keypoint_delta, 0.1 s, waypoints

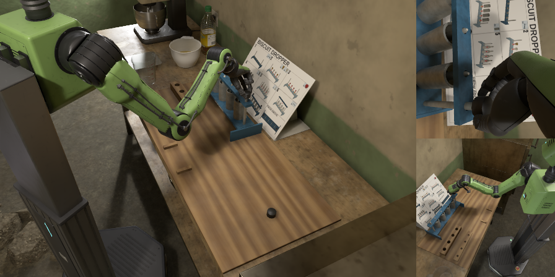R 152 749 1108, 44 86 -26, 36 9 93, 24, tips 15 27 124, 24 67 125, 6 66 124, -10 40 62. Base. Camera 969, 0 66 75, 100 0 0

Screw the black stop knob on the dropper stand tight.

R543485494411531535422526491t503530489i498482495m499486495r500500497 B500500500
